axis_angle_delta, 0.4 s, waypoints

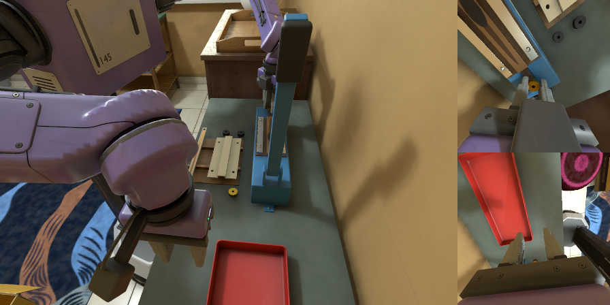R 487 -338 185, 0 0 -100, -96 -28 0, 40. L 461 225 101, 0 0 -100, -87 49 0, 24. Base. Camera 624 -451 524, -32 67 -67, 91 40 -4

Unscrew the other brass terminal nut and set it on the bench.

right position: 0.0 0.0 0.0
left position: 0.0 0.0 0.0; rotation: 0.00 0.00 1.00 56.5; gripper: 1.9
base: 0.0 0.0 0.0
